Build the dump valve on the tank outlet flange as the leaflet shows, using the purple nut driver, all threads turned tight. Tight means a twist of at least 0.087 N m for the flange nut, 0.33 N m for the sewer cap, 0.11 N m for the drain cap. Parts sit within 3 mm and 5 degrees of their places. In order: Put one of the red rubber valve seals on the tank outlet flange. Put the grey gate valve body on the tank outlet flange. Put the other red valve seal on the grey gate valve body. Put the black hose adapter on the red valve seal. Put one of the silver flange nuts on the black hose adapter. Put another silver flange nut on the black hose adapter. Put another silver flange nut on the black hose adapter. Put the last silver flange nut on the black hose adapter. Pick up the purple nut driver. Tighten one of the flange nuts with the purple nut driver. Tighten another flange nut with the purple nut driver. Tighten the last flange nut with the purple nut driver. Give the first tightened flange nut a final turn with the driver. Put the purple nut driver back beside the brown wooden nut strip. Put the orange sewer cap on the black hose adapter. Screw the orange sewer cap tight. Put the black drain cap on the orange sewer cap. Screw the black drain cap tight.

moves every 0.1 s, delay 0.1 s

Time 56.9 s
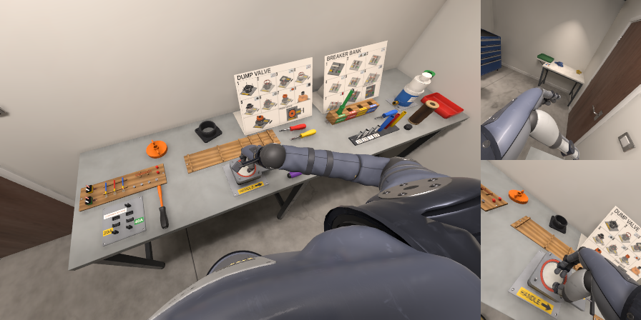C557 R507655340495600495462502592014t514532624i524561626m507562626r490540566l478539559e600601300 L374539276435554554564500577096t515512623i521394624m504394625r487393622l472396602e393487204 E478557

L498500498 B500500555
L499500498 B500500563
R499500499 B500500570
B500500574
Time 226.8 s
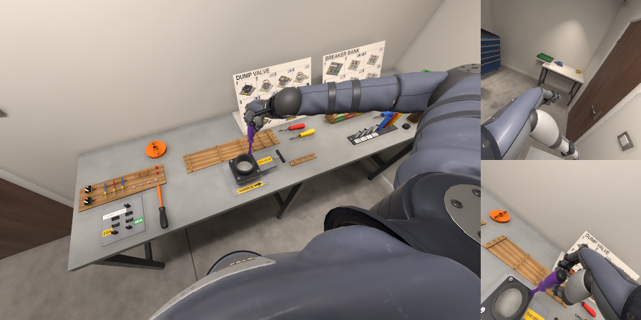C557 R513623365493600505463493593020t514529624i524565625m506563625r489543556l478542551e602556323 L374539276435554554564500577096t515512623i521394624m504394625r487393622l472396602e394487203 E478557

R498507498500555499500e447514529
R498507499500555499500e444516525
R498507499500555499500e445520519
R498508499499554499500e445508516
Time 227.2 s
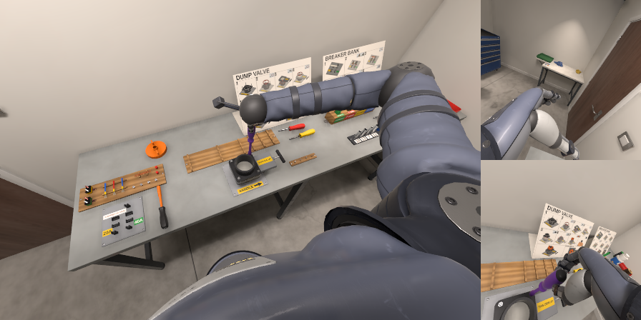C557 R512623365497600509531492595020t514529624i524565625m506563625r489543556l478542551e582561334 L374539276435554554564500577096t515512623i521394624m504394625r487393622l472396602e394487203 E478557

R498507499499554500500e451501512
R499503500500538499500t504526491i498485496m499489495e467497507
R500499501500515499500
R501498502500487500500e507487501
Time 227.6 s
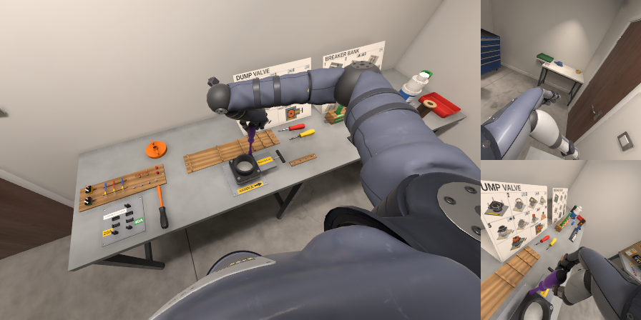C557 R512624364504600508588493546020t514529624i524565625m506563625r489543556l478542551e564563339 L374539276435554554564500577096t515512623i521394624m504394625r487393622l472396602e394487203 E478557

R502498501501463501500
R503499499501449501500
R503499499500446500500t503524491i498483494e549483487
R502499500500446500500
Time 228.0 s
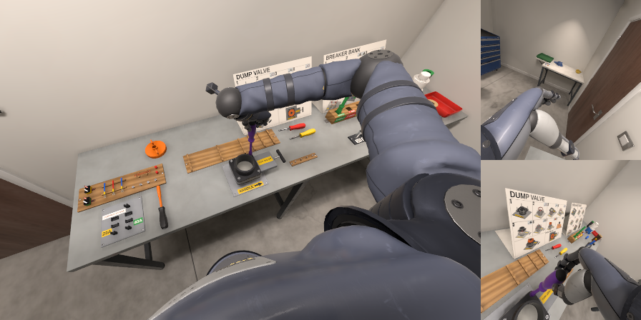C557 R512622364501600509564492576020t514530624i524567626m505563625r489543556l478542551e573557337 L374538276435554554564500577096t515512623i521394624m504394625r487393622l472396602e395487202 E478557

R501499501500445501500
R500500501500445501500e554489472
R501499501500446501500
R501499500500451501500
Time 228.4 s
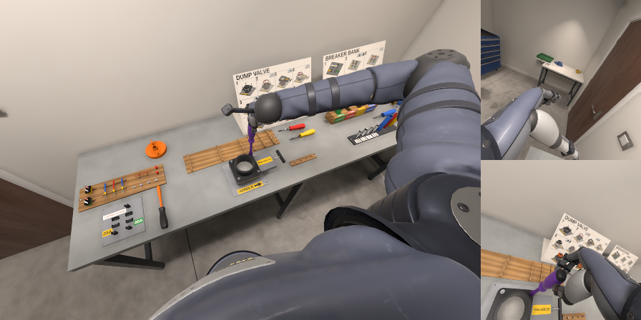C557 R512623364496600507500493600019t514530624i525566625m505562624r489543556l478542551e594552328 L374539276435554554564500577096t515512623i521394624m504394625r487393622l472396602e394487203 E478557

R501499500500459502500e521490484 Le500500500
R500500501500464502500
R499499502500469501500
R499499502500474501500
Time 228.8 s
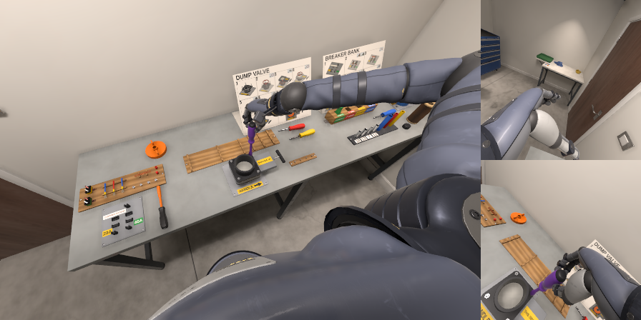C557 R512623364492600502433493574019t514530624i525565625m505562624r489543556l478542551e604548321 L374539276435554554564500577096t515512623i521394624m504394625r487393622l472396602e394487203 E478557

R500499502500477501500
R500499502500478500500
R500499501501478500500t505525491i496484495m501491496e497511503
R499500501500475500500e500524502
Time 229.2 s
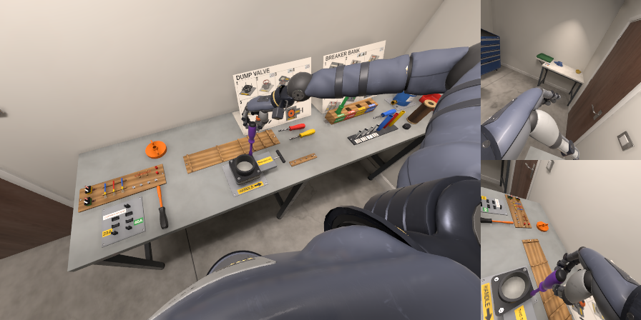C557 R513623365492600499411493546019t513530624i525565625m505562624r489543556l478542551e603544321 L374539276435554554564500577096t515512623i521394624m504394625r487393622l472396602e394487202 E478557

R500500501500470500500e496529504 Le501501499
R499499500500466501500e490527507
R499499500500462501500
R499500501500454500500
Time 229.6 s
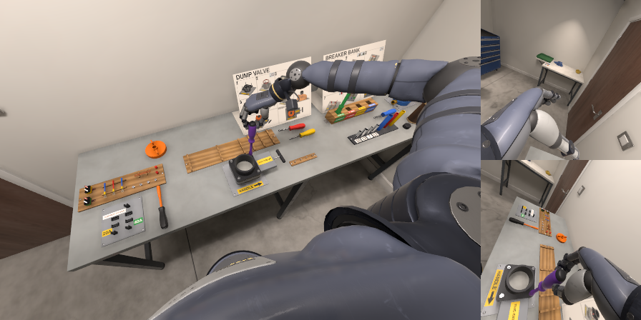C557 R512622365493600496400493506019t515529624i524566626m506562625r489543556l478542551e601554323 L374538276435554554564500577096t515512623i521394624m504394625r487393622l472396602e394487202 E478557

R498501501500458500500
R498506500499477500500t503524491m500491496
R499508499500493500500
hold
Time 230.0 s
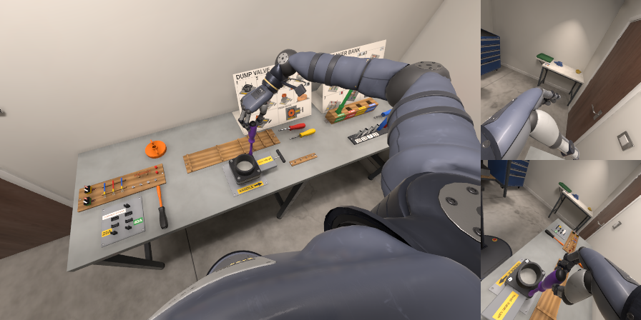C557 R512623365495600492411492455019t515530624i524566626m506562624r489543556l478542551e590559330 L374538276435554554564500577096t515512623i521394624m504394625r487393622l472396602e395487202 E478557

R503507499
hold
hold
R501495502
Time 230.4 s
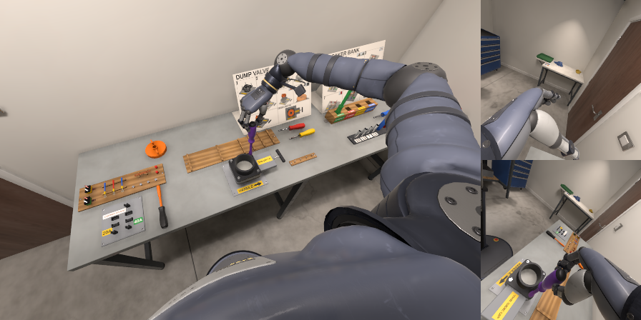C557 R512623365494600493412491454019t515530624i524566626m506562624r489543556l478542551e589560331 L374538276435554554564500577096t515512623i521394624m504394625r487393622l472396602e394487203 E478557

R501485501
R500485500
hold
hold
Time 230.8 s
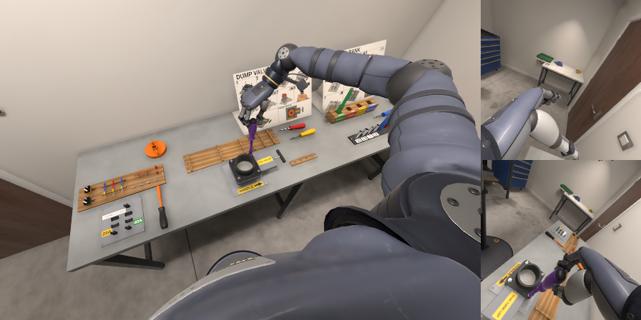C557 R512619365495600492411492454020t515530624i524566626m506562625r489543556l478542551e590558330 L374538276435554554564500577096t515512623i521394624m504394625r487393622l472396602e395487202 E478557

hold
R500500501
hold
hold
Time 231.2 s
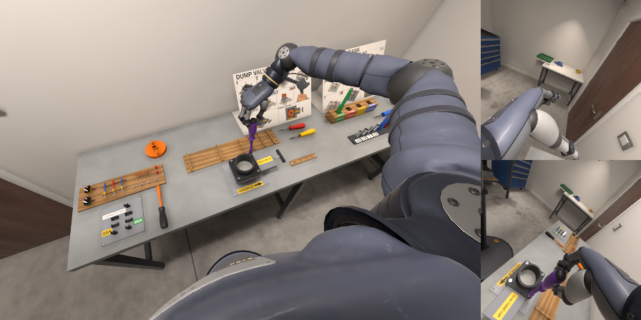C557 R512618365495600493411492454020t515530624i524566626m506562625r489543556l478542551e590558330 L374538276435554554564500577096t515512623i521394624m504394625r487393622l472396602e394487202 E478557

hold
R500502500
R500505500500500501500
R499506500
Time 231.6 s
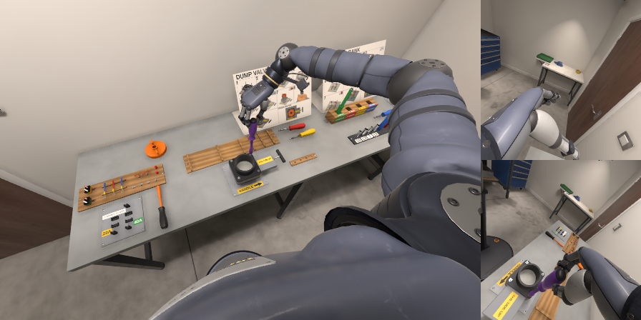C557 R512619365495600493411492454020t515530624i524566626m506562625r489543556l478542551e590558330 L374538276435554554564500577096t515512623i521394624m504394625r487393622l472396602e394487202 E478557

R500506500
R500507500
R500507500
R500506499
